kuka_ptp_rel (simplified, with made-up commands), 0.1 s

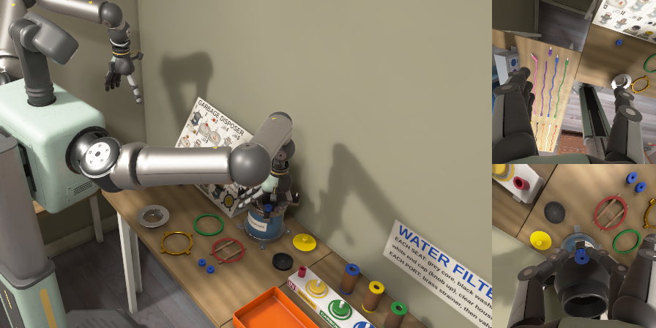R joints 121 63 -129 97 -77 13 -4, 503 -443 202, 0 1 -100, -57 82 1, 25, tips 0 -17 143, 23 102 130, 0 26 147, -23 100 132. L joints 140 40 -126 114 -75 33 -114, 476 236 349, 0 0 -100, 0 -100 0, 126, tips 0 76 145, 23 -74 147, 0 -74 147, -23 -74 147. Torso joints 775. Base. Camera -437 -1033 1201, 64 48 -60, 64 -76 7

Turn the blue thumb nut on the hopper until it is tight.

R: PTP_REL {A1 -0.56, A2 -1.03, A3 0.30, A4 -0.80, A5 0.29, A6 0.36, A7 0.27}
R: GRIP(28.2)
R: SET_thumb({thumb_x 0.0, thumb_y -1.0, thumb_z 0.7})
L: PTP_REL {A1 -0.03, A2 -0.01, A3 -0.02, A4 -0.05, A5 0.01, A6 0.00, A7 -0.04}
